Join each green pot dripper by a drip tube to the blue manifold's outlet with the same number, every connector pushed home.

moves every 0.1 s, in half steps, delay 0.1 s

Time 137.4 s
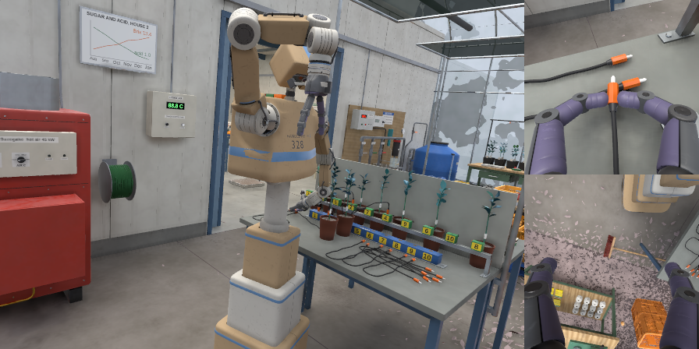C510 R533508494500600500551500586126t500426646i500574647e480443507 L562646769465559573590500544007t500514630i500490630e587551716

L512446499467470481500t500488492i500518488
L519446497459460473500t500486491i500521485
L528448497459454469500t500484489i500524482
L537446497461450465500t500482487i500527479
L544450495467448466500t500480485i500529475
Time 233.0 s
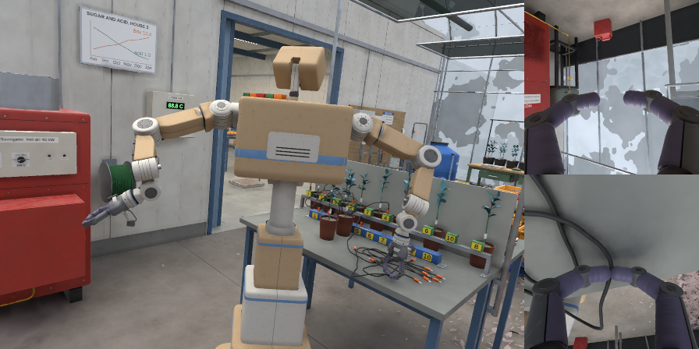C510 R639648571486599495537500407000t500491630i500506631e665530596 L361600523417551478526500403025t500521630i500480631e394527572

R503452523495500511500
R501442527493500515500
R500436530495500515500t500507496i500489493
R500436530495500515500t500508495i500487492
R500438529493500515500t500509494i500485490
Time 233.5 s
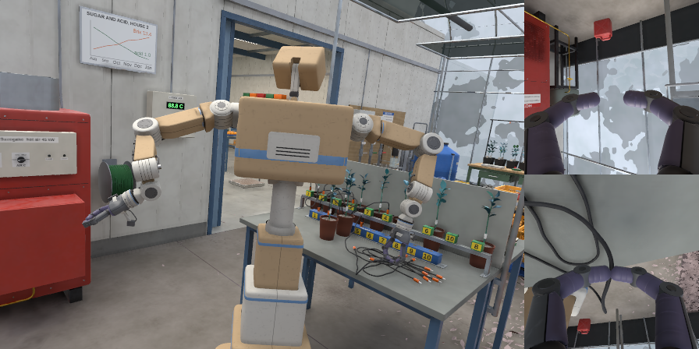C510 R639634578476597490537500407000t500491630i500506631e669518605 L361600523417550478526500403025t500521630i500480631e394527572

R500440530493500515500t500511493i500484489
R499440532495502515500t500512492i500482487
R499438532495502515500t500513491i500480485
R497438531494504513500
R497438531494508513500
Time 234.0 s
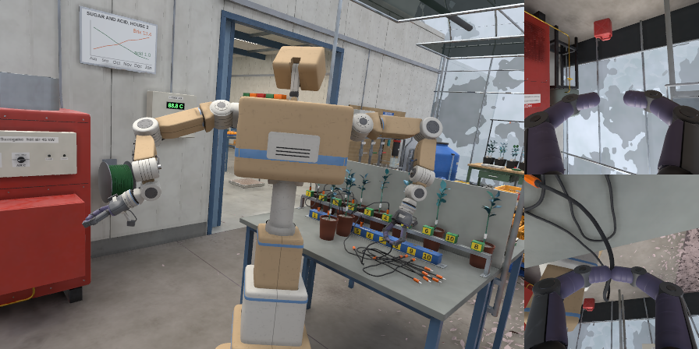C510 R638617586463592486536500407000t500492630i500506631e670502615 L361600523417550478526500403025t500521630i500480631e394527572

R497438525497514512500
R498438519498524510500
R501442507499542506500
R502450495500554500500
R502462486502554496500
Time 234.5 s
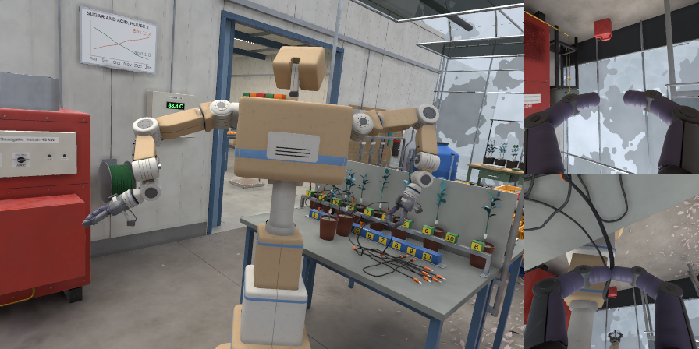C510 R638601590454589494512499401000t500492630i500506631e667489621 L361600523417550478526500403025t500521630i500480631e394527572

R503478484502544495500
R502490490500524496500
hold
hold
hold
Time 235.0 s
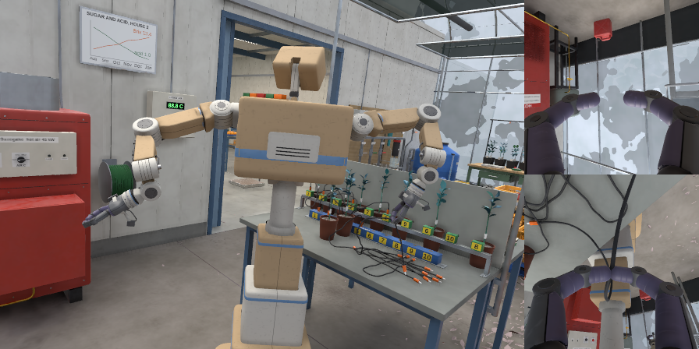C510 R638597588457590506485500401000t500492630i500506631e668489618 L361600523417551478526500403025t500521630i500480631e394527572

hold
hold
hold
hold
hold
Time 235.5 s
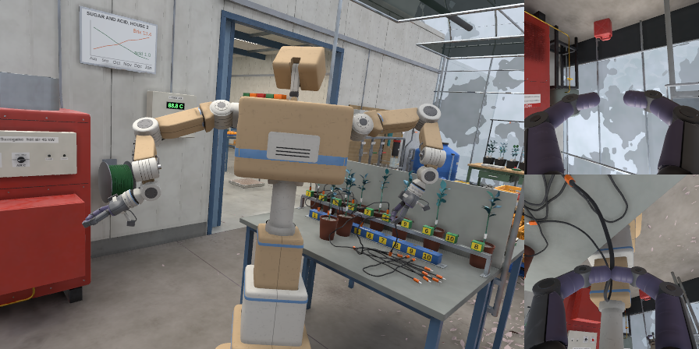C510 R638597588457590506486500401000t500492630i500506631e668490618 L361600523417551478526500403025t500521630i500480631e394527572

hold
hold
hold
hold
hold
